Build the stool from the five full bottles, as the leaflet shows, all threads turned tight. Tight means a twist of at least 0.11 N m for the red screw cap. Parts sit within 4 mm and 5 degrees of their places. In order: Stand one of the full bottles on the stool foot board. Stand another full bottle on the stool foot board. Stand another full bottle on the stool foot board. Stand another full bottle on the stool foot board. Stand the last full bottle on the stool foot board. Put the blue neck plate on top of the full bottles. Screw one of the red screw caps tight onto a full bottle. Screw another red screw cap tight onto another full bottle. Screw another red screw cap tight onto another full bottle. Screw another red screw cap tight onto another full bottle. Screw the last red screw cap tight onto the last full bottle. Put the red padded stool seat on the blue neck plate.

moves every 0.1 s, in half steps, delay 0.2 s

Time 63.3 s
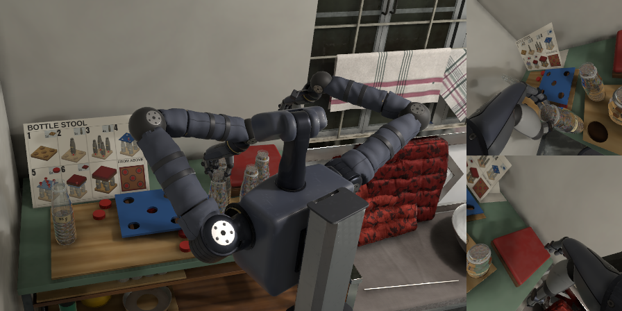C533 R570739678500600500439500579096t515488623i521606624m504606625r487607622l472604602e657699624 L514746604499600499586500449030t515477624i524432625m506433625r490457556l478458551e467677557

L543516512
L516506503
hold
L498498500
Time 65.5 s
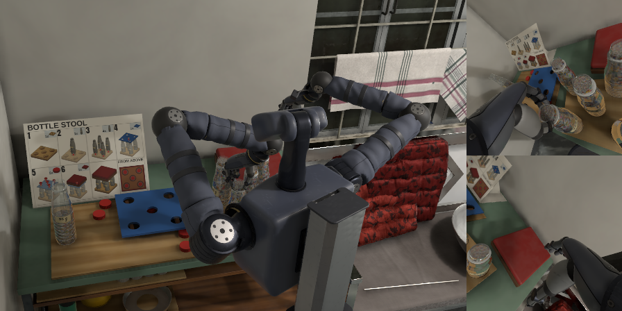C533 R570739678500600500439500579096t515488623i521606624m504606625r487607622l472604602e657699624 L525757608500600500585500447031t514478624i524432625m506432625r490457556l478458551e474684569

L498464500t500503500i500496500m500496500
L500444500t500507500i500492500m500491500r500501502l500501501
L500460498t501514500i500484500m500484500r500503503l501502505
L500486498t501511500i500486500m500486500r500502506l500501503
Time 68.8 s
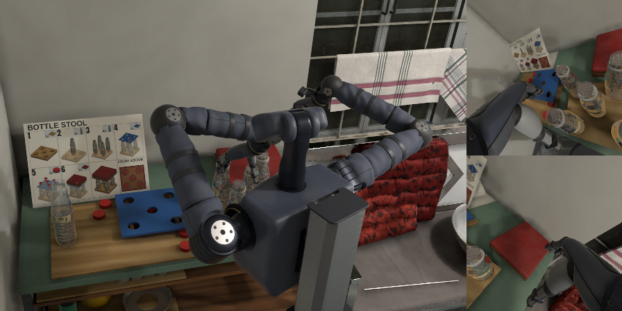C533 R577744679486598486456507590096t515488623i521606624m504606625r487607622l472604602e662718625 L525748608500600500585500447096t515512623i521394624m504394625r488393621l472395602e473681566

R479512494489506504500e485536528
R472508495489504502500
R469504492492502501500e471534535
R465502491492502499500e469518533 Le500498500
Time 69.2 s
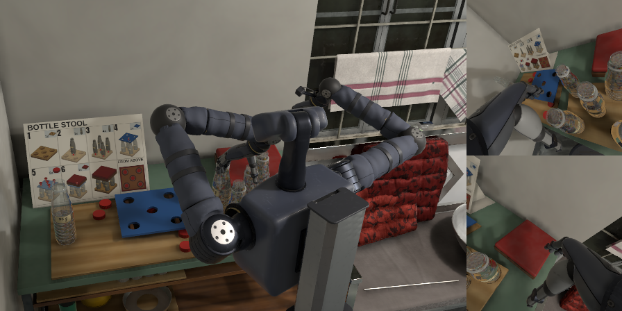C533 R574747678481596479461513591096t515488623i521606624m504606625r487607622l472604602e659727631 L525748608500600500585500447096t515512623i521394624m504394625r488393621l472395602e473681566

R463496489494502497500e465510536
R457488488497502495500e458504539 Le500502500
R457486490499500494500e459494537
R463484491501500492500e460488531 Le500496500
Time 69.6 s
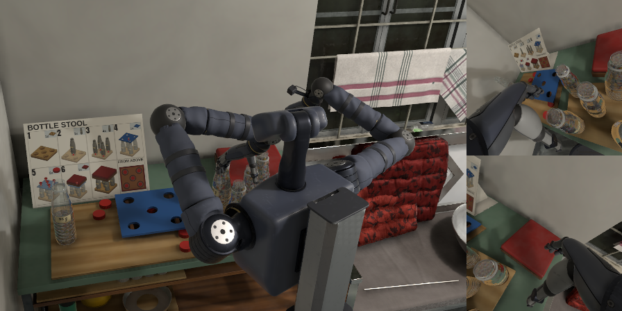C533 R566746675482595474463518591096t515488623i521606624m504606625r487607622l472604602e651730639 L525748608500600500585500447096t515512623i521394624m504394625r488393621l472395602e473681566

R467482490504502491500e462482530 Le501498496
R471476491506504491500e461478525
R473474491506504489500e465472522
R477474492506504489500e468470518
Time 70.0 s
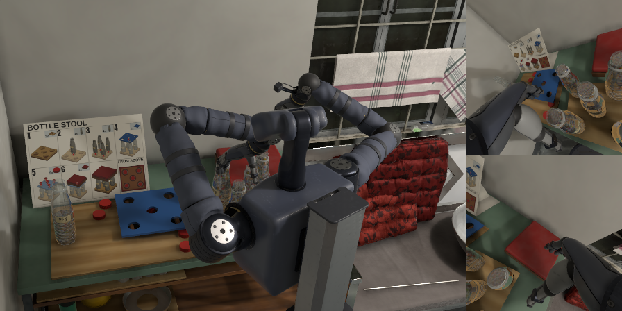C533 R558743674488596475465519592096t515488623i521606624m504606625r487607622l472604602e643726645 L525748608500600499585500447096t515512623i521394624m504394625r488393621l472395602e474681566

R483474493508504489500e469468515
R487476495510504490500e476468510
R489476496510504492500e480468507
R493476497508504491500e480474507
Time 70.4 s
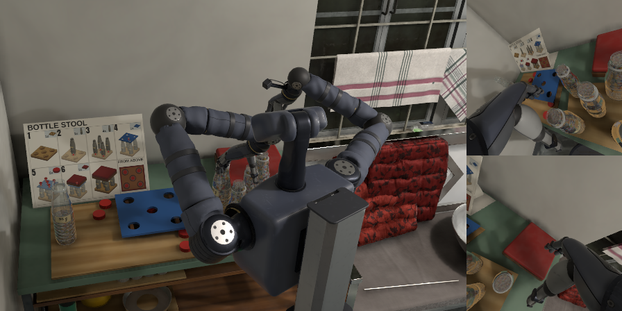C533 R554737673495598481469517594096t515488623i521606624m504606625r487607622l472604602e636719649 L524748608500600500585500447096t515512623i521394624m504394625r488393621l472395602e474681566

R494480497507504493500e485476503
R494484497507504495500e490478500
R496486497505504495500e492482501
R498490498503502496500e494488501
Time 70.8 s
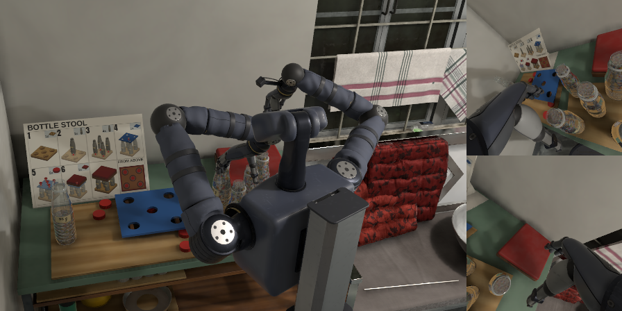C533 R553733672501599487473512596096t515488623i521606624m504606625r487607622l472604602e633713649 L525748608500600500585500447096t515512623i521394624m504394625r488393621l472395602e474681566

R500496500502500498500
R500500500
hold
hold
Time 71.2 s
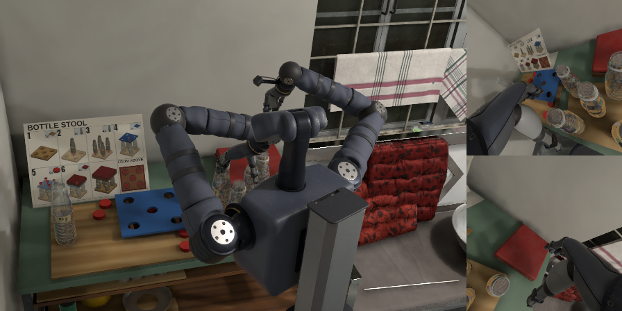C533 R553731672503599490475511596096t515488623i521606624m504606625r487607622l472604602e632712650 L525748608500600500585500447096t515512623i521394624m504394625r488393621l472395602e474680566

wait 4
L479482504500498500500
L455466510498492498500e477474461
L421460518496482491500e457478447
R494500497500502500500 L392464525494474487500e434504449
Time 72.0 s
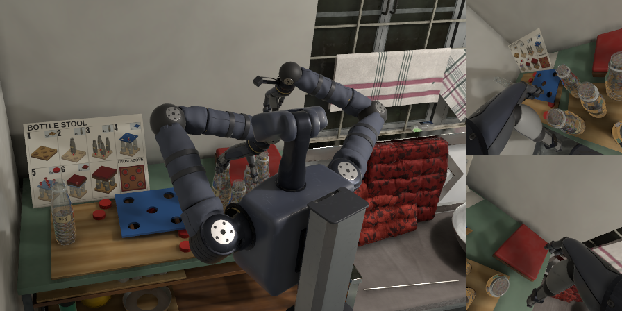C533 R553731672503599490475511596096t515488623i521606624m504606625r487607622l472604602e632712650 L522745609500600499585499448096t515512623i521394624m504394625r488393621l472395602e471678562

R475508491498506500500 L374478530493470484500e426524458
R450520485496512499500 L370492531493468484500e434530463
R419524475492530499500 L371500529495470483500e441532467
R397524465488546498500e384448521 L373504529497470483500e449534470
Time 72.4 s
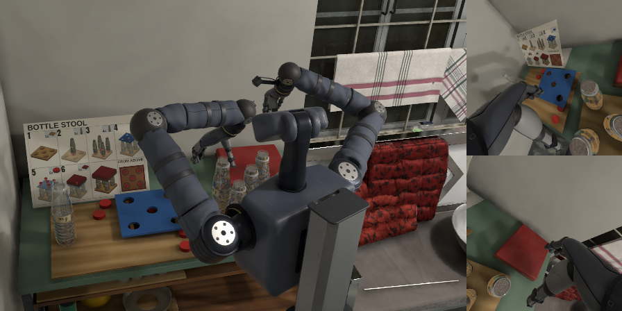C533 R549732671502599489478512597096t515488623i521606624m504606625r487607622l472604602e627710651 L499739615511599495593488466096t515512623i521394624m504394625r488393621l472395602e456682553

R386518458486552499500e375422503 L375514528499468484500e457538478
R387508461486554499500e375412483 L378530524499468484500e462542485
R389504461487556502500e375430475 L388552522499470484500
R391506461489556506500e376450469 L398570522501470486500
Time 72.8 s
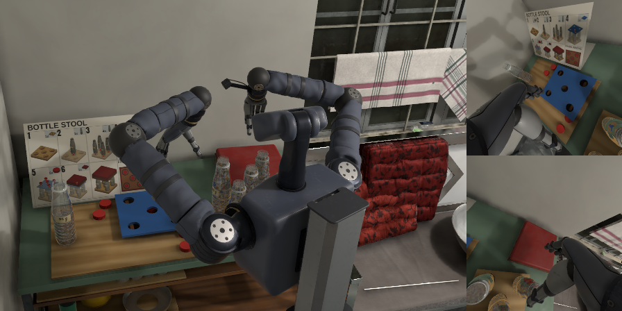C533 R526737663498598479512521597096t515488623i521606624m504606625r487607622l472604602e601696653 L471741622526597497596474490096t515512623i521394624m504394625r488393621l472395602e446690548

R389510461487556506500e378468465 L404582523503470486500
R391514461488554508500e382490466 L409586520503468484500
R397534463488554508500e395516472 L409590518503468484500
R409558465490554510500 L414594516505470485500e482574509
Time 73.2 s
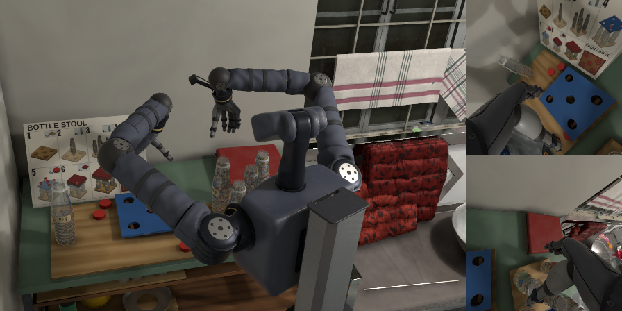C533 R501739655485595474550530581096t515488623i521606624m504606625r487607622l472604602e574688646 L449757627538593504592462511096t515512623i521394624m504394625r488393621l472395602e440703548

R428582472492554513500 L426600517506474487500e486574510
R445600480492554513500 L443604514504480491500
R457610482492554513500 L466588508503490496500
R463610483494552513500 L489568504
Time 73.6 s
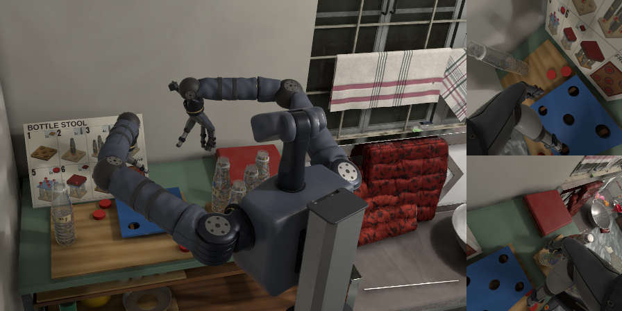C533 R482753648467592477575540552096t515488623i521606624m504606625r487607622l472604602e557698643 L431778631546587516582451529096t515512623i521394624m504394625r488393621l472395602e437718551

R472596485496540511500e477546504 L500536502
R480582488499528508500e479522494
R485576491499520506500e474488477
R493570495499512504500e474488477
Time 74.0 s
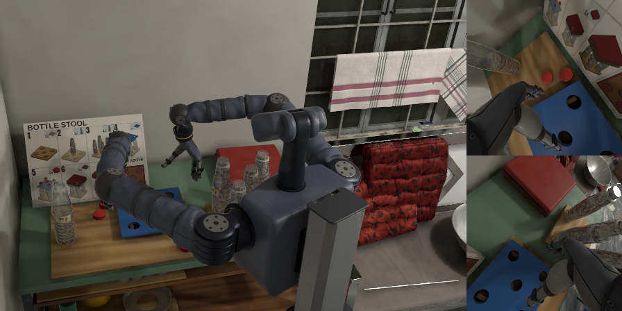C533 R473776645453588487585548523096t515488623i521606624m504606625r487607622l472604602e551708644 L428791632547587517581450531096t515512623i521394624m504394625r488393621l472395602e437724552

R496556499e484506489
R500534500
hold
hold
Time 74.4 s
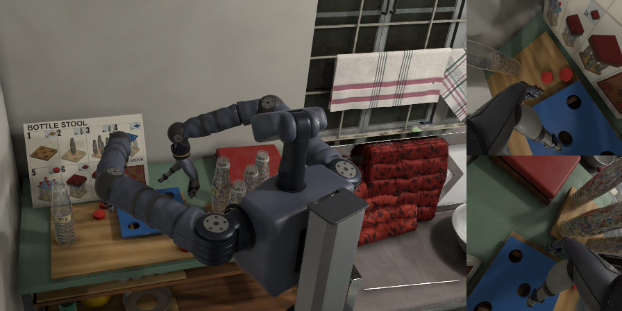C533 R472790644451587491585550516096t515488623i521606624m504606625r487607622l472604602e547708641 L428791632547587518581450531096t515512623i521394624m504394625r488393621l472395602e437724551

hold
hold
hold
R502524502 L500524500
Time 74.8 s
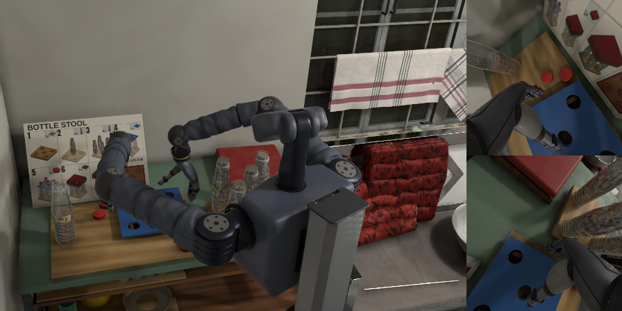C533 R472790644451587491585550516096t515488623i521606624m504606625r487607622l472604602e547708641 L428790632547587518581450531096t515512623i521394624m504394625r488393621l472395602e437724551

R502546500e490518498 L500544498
R500548500 L500546500
R498534500 L502534500
R491520496 L512520502
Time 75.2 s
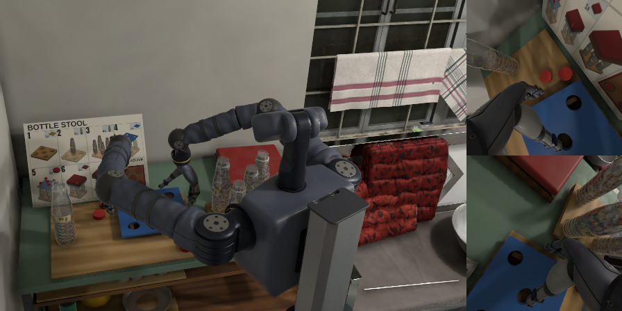C533 R472796644451587490585550516096t515488623i521606624m504606625r487607622l472604602e545711640 L429797632547587517581450531096t515512623i521394624m504394625r488393621l472395602e437727552

R481508492 L522508504
R477502492 L523502506
R479500494 L521500506
R481500494e492506490 L517500505e505492507
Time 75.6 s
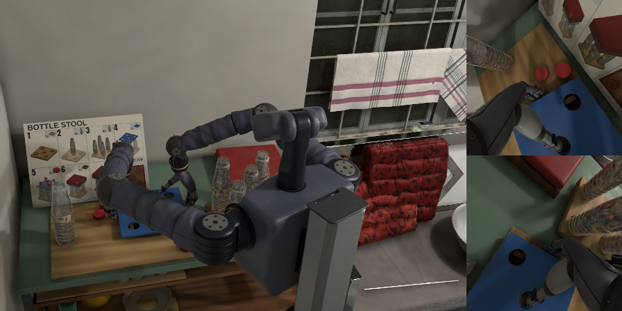C533 R469800644451587490585550516096t515488623i521606624m504607625r487607622l472604602e542715639 L432800633547587517581450530096t515512623i521394624m504394625r488393621l472395602e438729553

R483498495m500496501e491514496 L517500507500500498500r499502501
R485494495r500495501 L515494507i500503501m500505501
R489488494i500495502m500492502r500494502 L513488505i500505502m500507502r499506502
R491474494i500494502m500491502r500492503 L513476505i500507503m500509503r500507502
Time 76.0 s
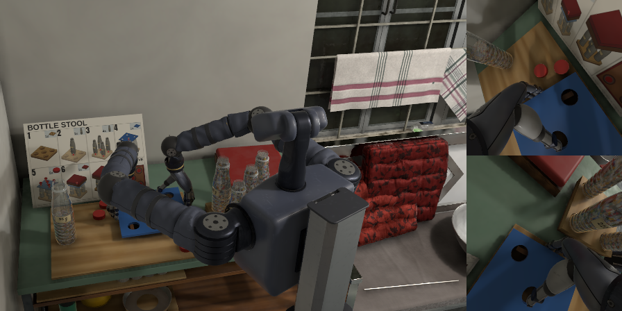C533 R467800643452587491586548517096t515488623i521610623m504612624r488612620l472604602e540717638 L433800633545587517582451531096t515512623i521390623m504388624r488389620l472395602e438727554

R493462495i500493503m500489502 L515466505m500511503r500509503
R493458495i499492503m500488503r500491503 L515458505i499509503m500512503r500509503
R491458494i499492503m500488503r500490503 L513460505i499509503m499513502r500510503
R489472494i499491503m499487503r500489503 L513476505i499510503m499513502r499510503
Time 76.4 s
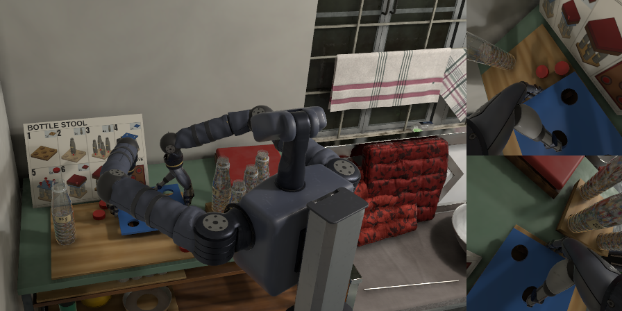C533 R467795643453588491586548517096t515488623i522610623m504612624r488611620l472604602e542713638 L433795633545588517582452531096t515512623i521390623m504388624r488389620l472395602e438724553

Ri499491503m499486502r500489503 Lm500513502r499510503
Ri499491503m499486502r500489503 Li500510503m500514502r500511502
Ri499491503m500485502r500488503
Ri499490503 Lm500514502
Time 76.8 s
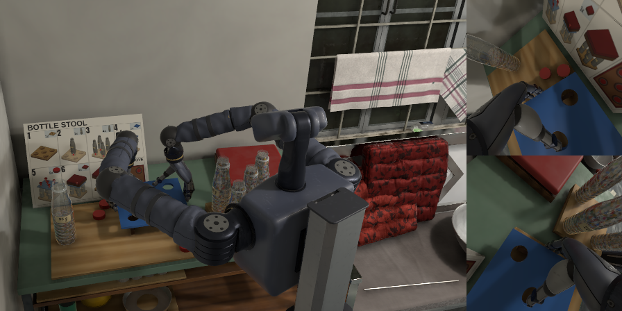C533 R467791644453588491586548517096t515488623i521608623m504610625r488610621l472604602e542712638 L433791633545588517582452531096t515512623i521392623m504390624r487391621l472395602e438723552

Rm500485502r500488503 Li500510503m500515503r500511503
Rm500485502
Rm500485502r500488503 Li500511503m500515503r500511503
Ri500491503m500484502 Lm500516502r500511503
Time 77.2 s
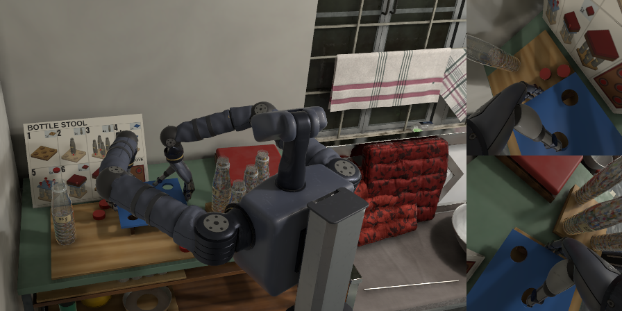C533 R467791644453588491586548517096t515488623i521606624m504608625r488608621l472604602e542711638 L432791633544588517582452531096t515512623i521393624m504391625r487392621l472395602e438723552

hold
R487486492r500488502 L521490508m500516502
R487468492i499491503m499484502r500487502 L523470506i499511503
R491442492m499484502 L529444505i499512503
R499418492497500506500m499484502 L537420507503498494500i499514503e506456501
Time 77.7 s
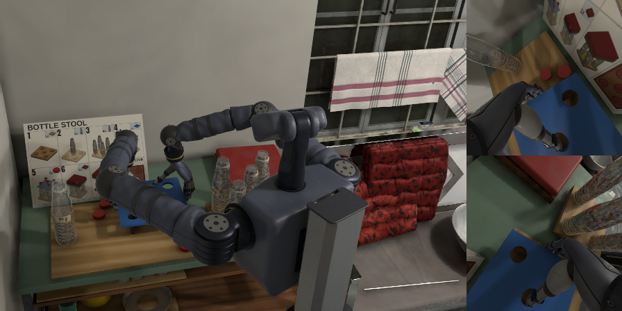C533 R467788644454588491586547517096t515488623i521605624m504607625r488607621l472604602e543710638 L432788633544588517582453531096t515512623i521394624m504392625r488393621l472395602e438722552

R508402491r500488503 L546406506m500516502
R512398490497500507500m500484502 L550402505
R514400490 L552402506501500492500
R514402492499500508500m500483502e533446496 L554404506501498492500m500516502
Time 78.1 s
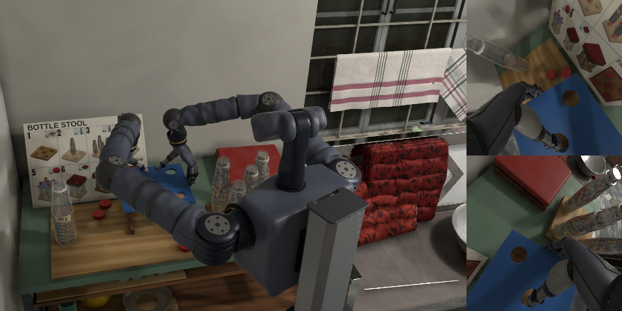C533 R472769644454588490586547518096t515488623i521605624m504607625r487607621l472604602e549700639 L437769632543588518582453532096t515512623i521395624m504393625r488393622l472395602e439712551

R518404491e536446494 L558406507
R527406489497498506500e541452497 L566410506
R541418489e554458506 L580422505501500492500m499516502
R561442489i500492502e572464515 L599444504
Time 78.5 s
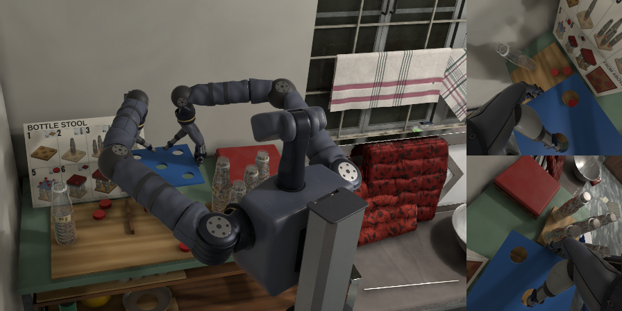C533 R479749644454588490586547519096t515488623i521605624m504607625r487607621l472604602e557688638 L444749632543588518582453534096t515512623i521395624m504393625r488393622l472395602e442702551

R575466490497500507500m500482502r500488503e588472520 L613466505503500493500
R583482491e592476519 L621484504e520480514
R585492489497500507500e594474511 L624494503501500492500m500517501e523482519
R586498487i499492503e595476505 L624498501501498492500e524486523
